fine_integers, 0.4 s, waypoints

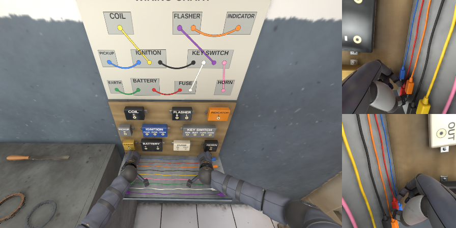R 595 -219 15, 31 -57 -76, 93 35 11, 9, tips 13 30 124, 15 64 126, 6 43 74, -10 40 66, -22 39 59. L 607 234 15, 34 55 -76, -91 40 -12, 8, tips 14 -30 124, 15 -64 125, 6 -44 74, -10 -41 66, -21 -39 60. Base. Head 0 39. Camera 135 -1 742, 78 -1 -62, -1 -100 0
59523,-21912,1463,14446,20046,-3981,877,1330,2997,12443,1518,6404,12560,646,4343,7425,-991,4029,6637,-2165,3885,5945,60682,23358,1479,-13918,20414,3649,845,1350,-3027,12431,1532,-6371,12544,630,-4374,7430,-964,-4055,6598,-2144,-3897,5952,0,0,0,-79,6725

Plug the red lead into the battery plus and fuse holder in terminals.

59624,-21932,1374,14452,20054,-3987,59,1532,3492,12442,1568,5854,12560,638,4337,7391,-998,4045,6578,-2141,3886,5947,60656,23386,1245,-13930,20449,3664,107,1547,-3475,12428,1581,-5921,12544,625,-4367,7431,-966,-4058,6601,-2125,-3896,5962,-15,0,-4,-76,6727
